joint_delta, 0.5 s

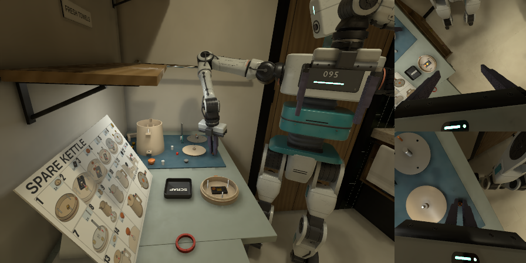R joints 14 100 -51 125 85 -66 36, 199 -421 829, -25 3 -97, 11 99 0, 13. L joints 110 3 -84 74 -72 102 -106, 439 -37 1137, 0 0 -100, 0 100 0, 128. Torso joints 395. Base. Camera 1043 -163 1261, -86 -36 -35, -40 91 5

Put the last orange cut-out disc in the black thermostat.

R531488562507542419519487 L500499500498500500499500 B500500500
